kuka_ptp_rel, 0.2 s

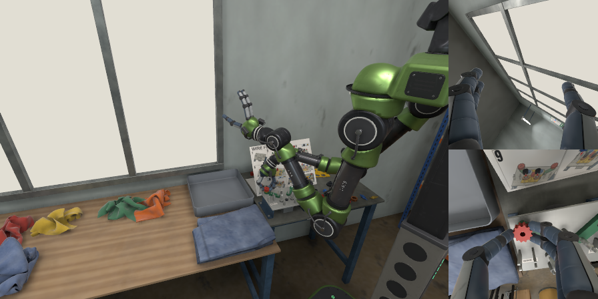R joints -27 21 75 25 -65 138, 571 73 106, -1 -1 -100, -43 -90 1, 22, tips 0 -22 145, 12 17 146, -12 17 146. L joints 13 0 144 1 -55 0, 561 326 630, 77 16 62, 60 13 -79, 126, tips 0 75 145, 12 -74 147, -12 -74 147. Torso joints 729. Base. Camera -204 917 924, 73 -52 -45, -58 -81 -1

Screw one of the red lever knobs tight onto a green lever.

R: PTP_REL {A1 -1.27, A2 -0.47, A3 0.65, A4 -7.36, A5 2.16, A6 11.47}
R: GRIP(8.4)
R: SET_thumb({thumb_x 0.0, thumb_y -13.6, thumb_z 5.1})
R: SET_index({index_x 0.0, index_y 10.7, index_z 3.9})
R: SET_middle({middle_x 0.0, middle_y 10.8, middle_z 4.0})
